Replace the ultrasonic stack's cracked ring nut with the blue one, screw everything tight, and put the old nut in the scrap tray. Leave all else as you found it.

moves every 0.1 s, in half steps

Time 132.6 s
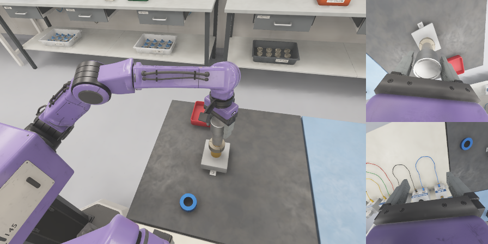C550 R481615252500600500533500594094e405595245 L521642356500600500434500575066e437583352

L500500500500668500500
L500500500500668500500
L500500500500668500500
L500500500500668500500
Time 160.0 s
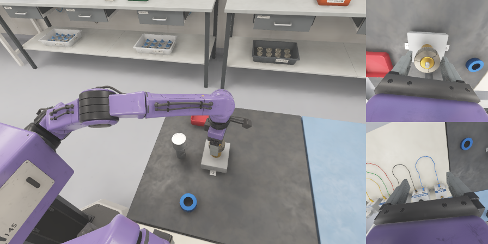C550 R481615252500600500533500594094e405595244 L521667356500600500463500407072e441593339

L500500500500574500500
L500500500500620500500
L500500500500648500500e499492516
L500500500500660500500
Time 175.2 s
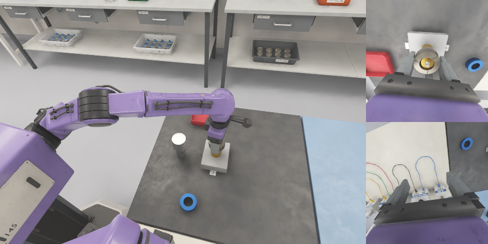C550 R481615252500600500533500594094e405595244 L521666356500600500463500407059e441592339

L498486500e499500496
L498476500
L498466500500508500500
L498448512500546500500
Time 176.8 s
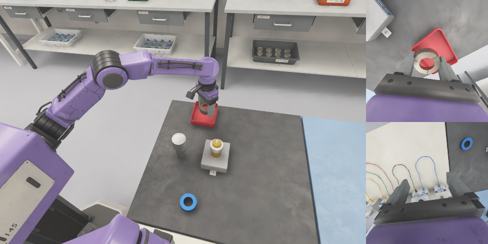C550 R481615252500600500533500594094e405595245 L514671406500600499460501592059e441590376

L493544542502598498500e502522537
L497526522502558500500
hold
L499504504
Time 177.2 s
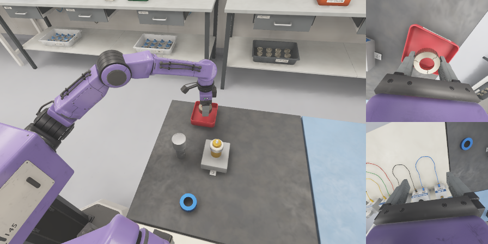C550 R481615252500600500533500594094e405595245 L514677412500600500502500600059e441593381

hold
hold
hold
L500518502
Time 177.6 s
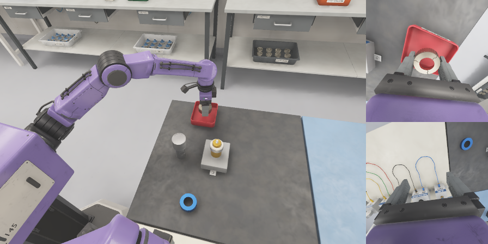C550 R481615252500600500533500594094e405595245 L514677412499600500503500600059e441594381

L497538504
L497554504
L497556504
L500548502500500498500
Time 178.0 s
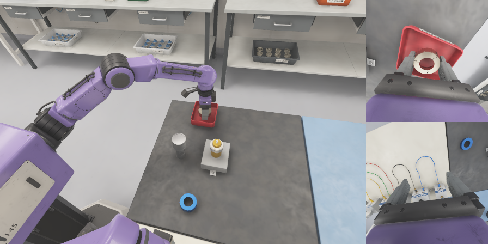C550 R481615252500600500533500594094e405595245 L513684412499600500503500600059e442596381

L500534500
L498520500
hold
hold
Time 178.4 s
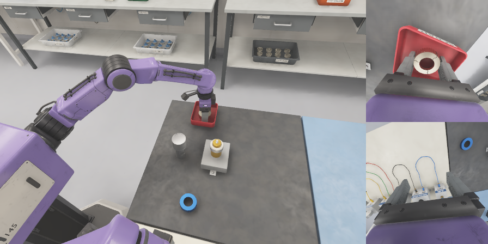C550 R481615252500600500533500594094e405595245 L513688412500600500503500600059e443598382

hold
hold
L500504500500500500513
hold
hold
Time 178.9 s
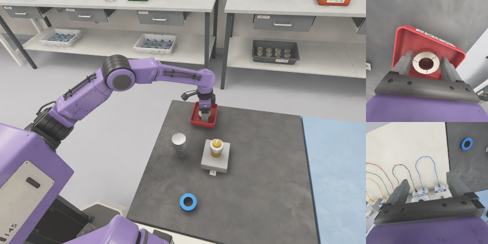C550 R481615252500600500533500594094e405595245 L513688412500600500503500600072e443598382

L500502500
L500484500500498500500
L500450500500496500500
L497414483500482500500
L490386451500458500500
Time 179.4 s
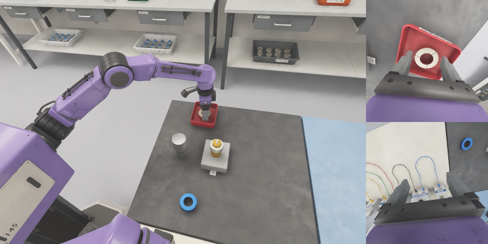C550 R481615252500600500533500594094e405595245 L513681412500600500499500600072e442595381

L481378414500436500500
L475384384500422500500
L471396363500416502518
L469410353500416502500
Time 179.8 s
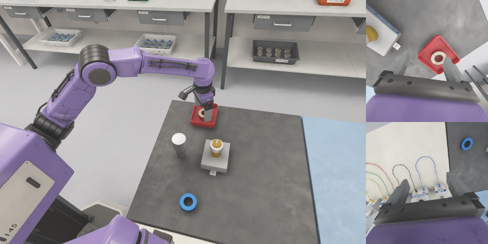C550 R481615252500600500533500594094e405595245 L510663394501600500460500592090e436582370

L467424344500414502500
L464438337500414502500
L464454331500414502500e450470377
L462470327498414502500e450482377
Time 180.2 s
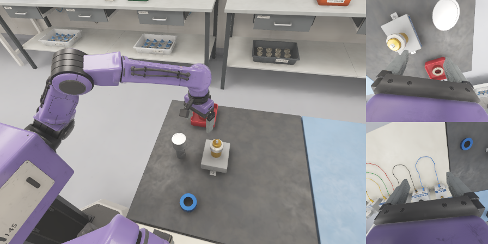C550 R481615252500600500533500594094e405595245 L505654370500600501424500565090e428574352

L463488325498414502500
L463506325498414502500e455502395
L464526327500414502500e461502422
L466546331500414502500e471502451
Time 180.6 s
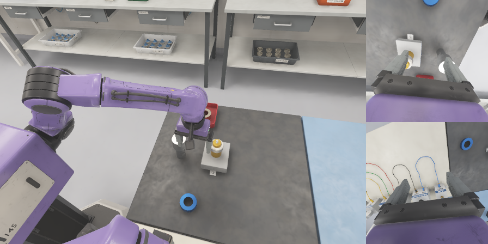C550 R481615252500600500533500594094e405595245 L499655344500600500403500525090e421573335

L466568340500414500500e485504472
L468586348498414500500e502510482
L471598363498414500500e515518485
L475604383498414500500e523528478
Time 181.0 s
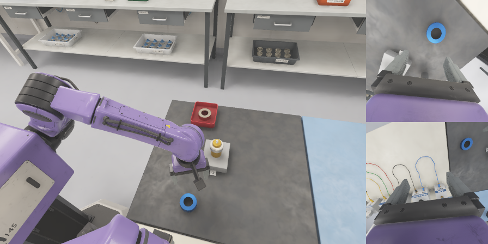C550 R481615252500600500533500594094e405595245 L495667321500600501402500480090e420575331

L479598406498424500500e527532479
L484582431498442500500e523530478
L489558455498462500500e516524483
L493534476e508514489
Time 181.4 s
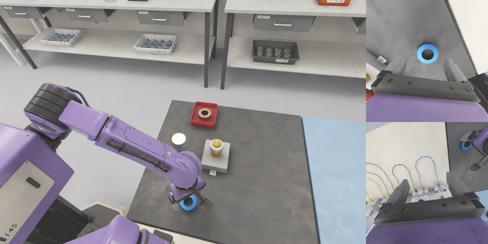C550 R481615252500600500533500594094e405595245 L492680310500600500413500451090e423580327

Le503506495
hold
hold
hold
hold
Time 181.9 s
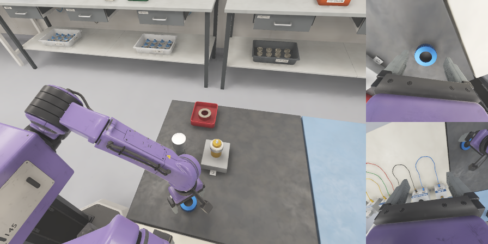C550 R481615252500600500533500594094e405595245 L492681309500600500414500449090e424580327

hold
L504512503
L505524505
L505534505
L503538505
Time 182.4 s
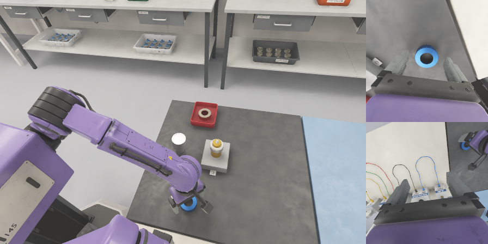C550 R481615252500600500533500594094e405595245 L493684310500600500414500449090e425582327

L500534502
L500526500
L500516500
hold
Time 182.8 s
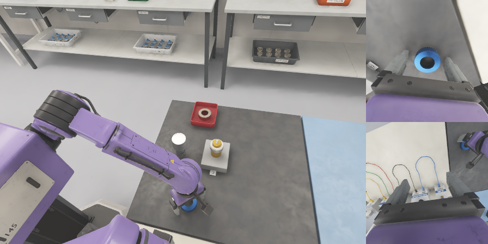C550 R481615252500600500533500594094e405595245 L493688310500600500414500449090e427584326

hold
hold
hold
L498500500500500500460
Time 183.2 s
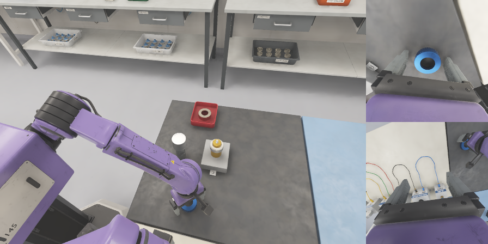C550 R481615252500600500533500594094e405595245 L493689310500600500414500449087e427584326

L498500500500500500460
L498500500500500500460
L500500500500500500490
L500482500500496500490
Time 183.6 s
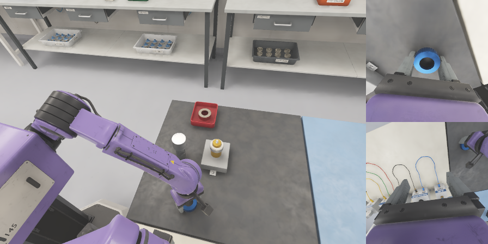C550 R481615252500600500533500594094e405595245 L493689310500600500414500449058e427584326

L502452502500492500490
L511416515500486500500
L521384535500482500500
L538370563500476500500
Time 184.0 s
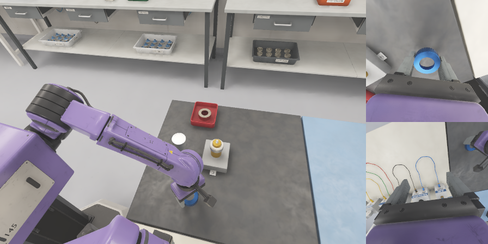C550 R481615252500600500533500594094e405595245 L495676313500600500418500443058e424580328

L553370591500474500500
L567386612502472500500
L577404628502474500500
L585426640502474500500
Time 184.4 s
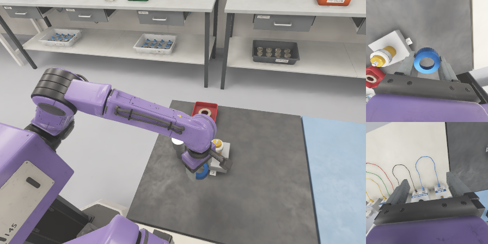C550 R481615252500600500533500594094e405595245 L505659329500600500427500432058e425576336

L588446645500474500500
L584468638500472500500
L571488621500472500500
L554504593502476498500
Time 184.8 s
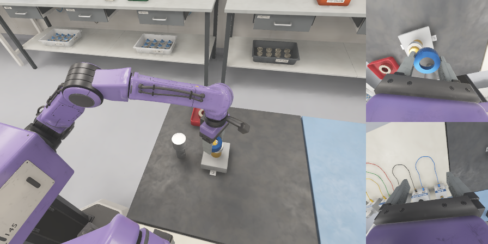C550 R481615252500600500533500594094e405595245 L517654350499600499438499422058e434581347

L534516560502482498500
L520516533502488498500
L509512514
hold
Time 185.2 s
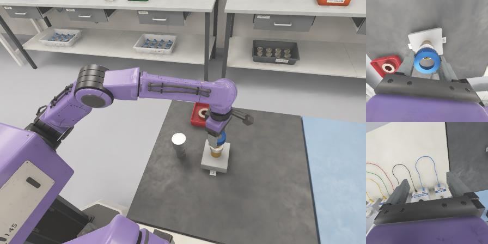C550 R481615252500600500533500594094e405595245 L521656356500600500443500418058e438585351

hold
hold
hold
L498526500
L498548500
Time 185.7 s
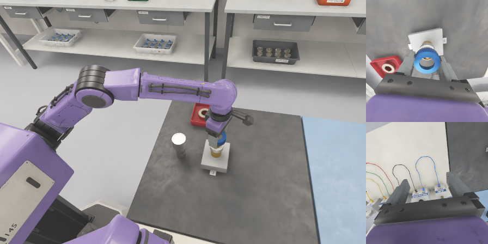C550 R481615252500600500533500594094e405595245 L521658356500600500443500418058e439585351

L496560499
L498554500
L498540500
L498528500
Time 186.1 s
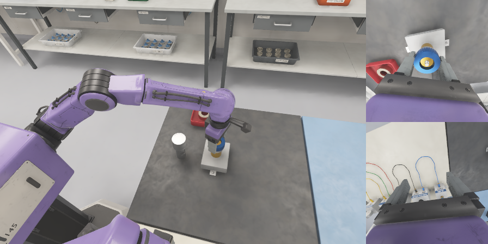C550 R481615252500600500533500594094e405595245 L521666356500600500443500418058e440587350

L498518500
hold
hold
hold
L498508500500550500500
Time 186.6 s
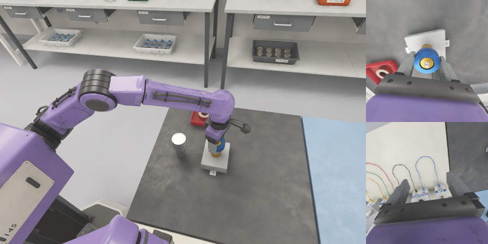C550 R481615252500600500533500594094e405595245 L521666356500600500443500418058e440588350

L498508500500600500500
L500508500500642500500
L500508502500660500500
L500508502500666500500
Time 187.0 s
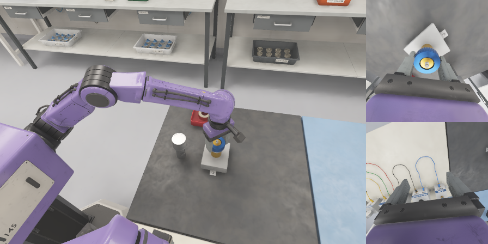C550 R481615252500600500533500594094e405595245 L521666356500600500407500464058e441587354

L500508502500670500500
L500508502500670500500
L500506502500670500500
L500506502500670500500e503508554
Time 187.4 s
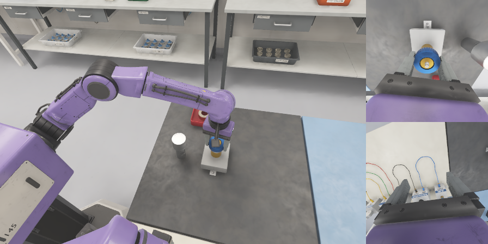C550 R481615252500600500533500594094e405595245 L521667356500600500413500550058e441587360

L500506500500670500500
L500506500500672500500
L502506500500672500500
L502506500500672500500
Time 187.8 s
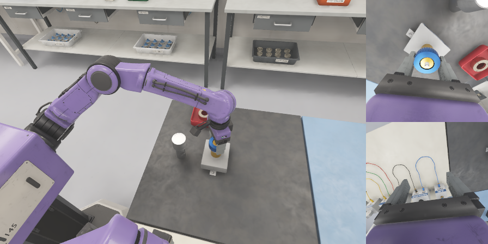C550 R481615252500600500533500594094e405596245 L521667356500600500485500599058e441589368

L502506500500670500500
L502504500500670500500
L502504500500670500500e506526548
L500504500500670500500
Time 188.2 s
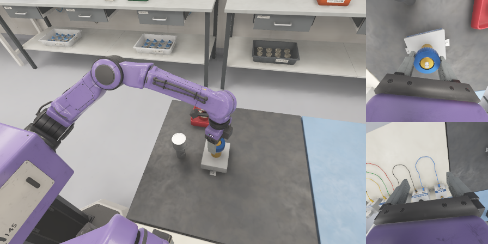C550 R481615252500600500533500594094e405596245 L521667356500600500568500573058e442592375

L500504500500670500500
L500504500500670500500
L500504498500672500500
L500504498500672500500
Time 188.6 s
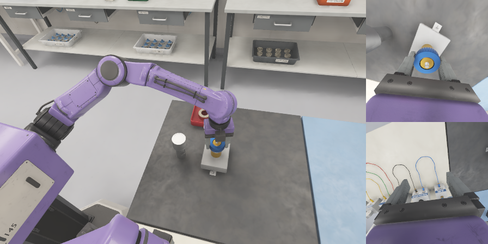C550 R481615252500600500533500594094e405594244 L521667356500600500600500492058e442596381

L500504498500672500500e505538534
L500502498500670500500
L500502498500670500500
L500502500500670500500
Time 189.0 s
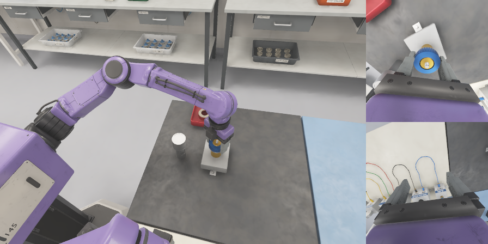C550 R481615252500600500533500594094e405595245 L521667356500600500556500417058e443601385

L500502500500670500500
L498502500500670500500
L498502500500662500500
L498502500500622500500
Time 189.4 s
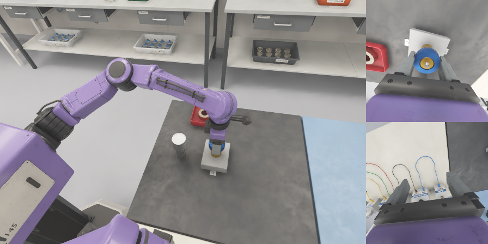C550 R481615252500600500533500594094e405595245 L521667356500600500470500405058e444605388

hold
hold
hold
hold
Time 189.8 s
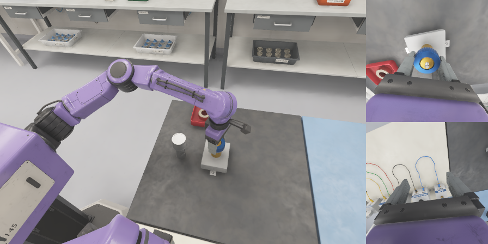C550 R481615252500600500533500594094e405595245 L521667356500600500443500418058e444606389

L500502500500502500500
hold
hold
L500502500500500500514
hold
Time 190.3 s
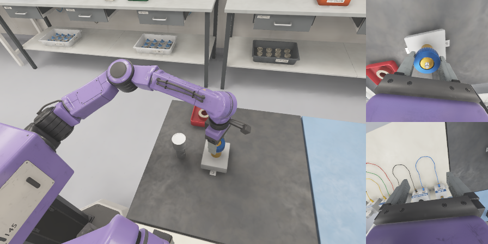C550 R481615252500600500533500594094e405595245 L521667356500600500442500418059e444606389

hold
hold
L498498500500492500500
L498498500500450500500e500498500
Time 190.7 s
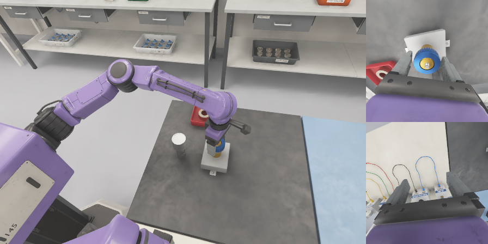C550 R481615252500600500533500594094e405595245 L521667356500600500443500418072e444606389

L500498500500402500500
L500500500500362500500
L500500500500342500500
L500498500500336500500
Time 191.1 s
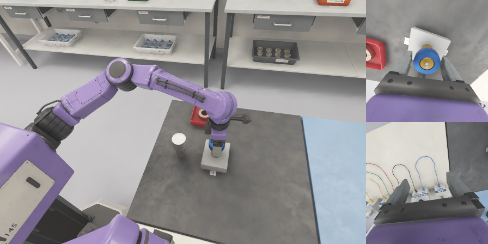C550 R481615252500600500533500594094e405595244 L521667356500600500498500400072e444604388

L500498500500332500500
L500498500500332500500e496472479
L500498500500330500500
L500500500500330500500
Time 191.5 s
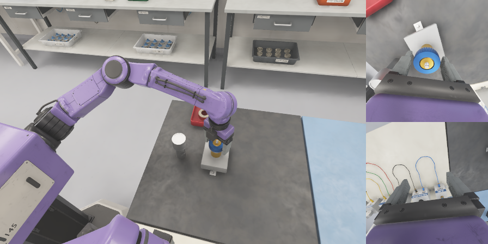C550 R481615252500600500533500594094e405595244 L521667356500600500577500436072e443599384

L500500500500330500500
L500500500500332500500
L500498500500332500500e495472466
L500498502500332500500
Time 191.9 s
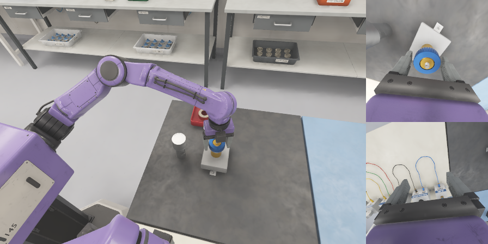C550 R481615252500600500533500594094e405595244 L521667355500600500598500520072e442594379

L500498502500330500500
L500500502500330500500
L500498500500330500500
L500500500500332502500e497482456
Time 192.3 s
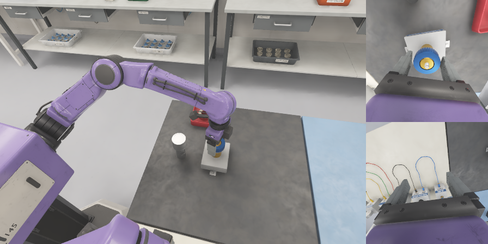C550 R481615252500600500533500594094e405595245 L521667356500600500545500590072e441590373

L500498500500332500500
L500498500500332500500
L500498500500332500500
L500498500500330500500
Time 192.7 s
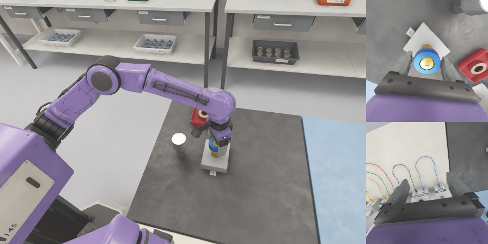C550 R481615252500600500533500594094e405594244 L521667356500600500458500591072e441588366

L500500500500330500500
L500500500500330500500
L500500500500332500500e498500459
L500500500500332500500
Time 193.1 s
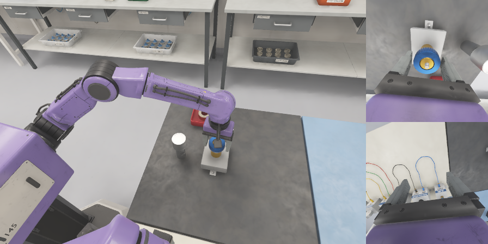C550 R481615252500600500533500594094e405595244 L521667356500600500403500523072e441587358

L500498500500332500500
L500498500500332500500
L500498500500340500500
L500500500500380500500
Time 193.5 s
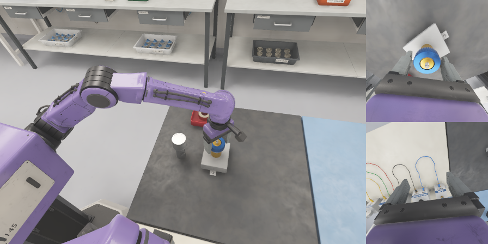C550 R481615252500600500533500594094e405595245 L521667356500600500421500439072e441588352

hold
hold
hold
hold
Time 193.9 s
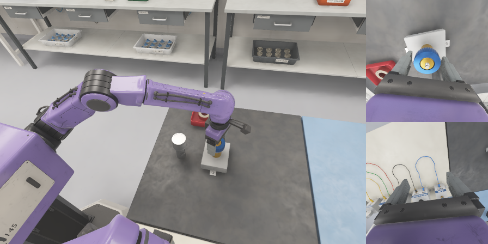C550 R481615252500600500533500594094e405595245 L521667356500600500443500418072e441588350

hold
L500498500500500500460
L500498500500500500460
L500498500500500500460
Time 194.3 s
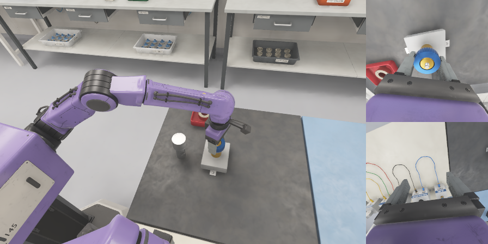C550 R481615252500600500533500594094e405595245 L521667356500600500443500418058e441588350

L500498500500500500490
L500498500500508500490
L500498500500550500490
L500500500500598500500
L500500500500638498500
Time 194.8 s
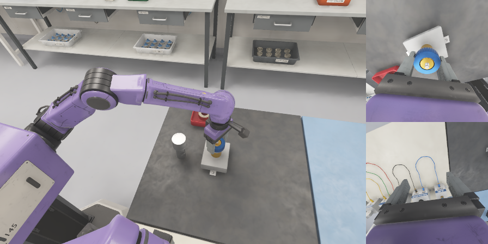C550 R481615252500600500533500594094e405595245 L521667356500600500422500437058e441588351

L500500500500658498500
L500500500500664500500
L500500500500668500500
L500500500500668500500
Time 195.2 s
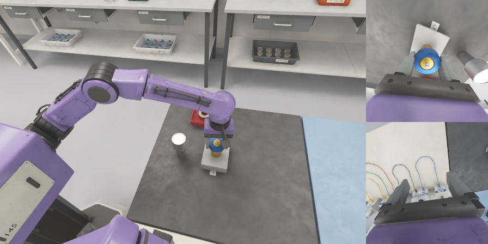C550 R481615252500600500533500594094e405595245 L521667356500600500402500519058e441587357

L500500500500670500500
L500498500498670500500e501504553
L500498500498670500500
L500498500498668500500
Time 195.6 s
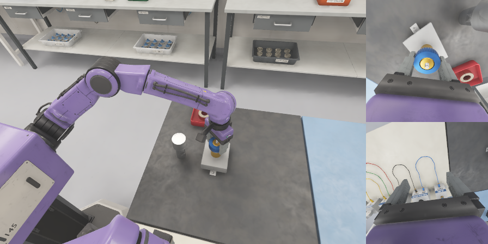C550 R481615252500600500533500594094e405595244 L521667356500600500454500589058e441588364

L500498500498668500500
L500498500498668500500
L500498500498670500500e504522552
L500498500500670500500
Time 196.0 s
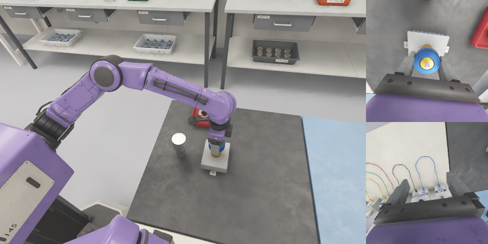C550 R481615252500600500533500594094e405595244 L521668356500600500541500591058e441590372

L500498500500670500500
L500498500500668500500
L500498500500668500500
L500498500500668500500e508532540
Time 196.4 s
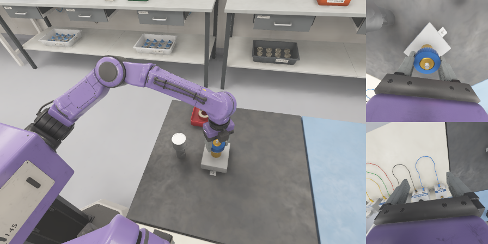C550 R481615252500600500533500594094e405596245 L521668356500600500597500525058e442594378

L500498500500670500500
L500498500500670502500
L500498500500670500500
L500498500500668500500
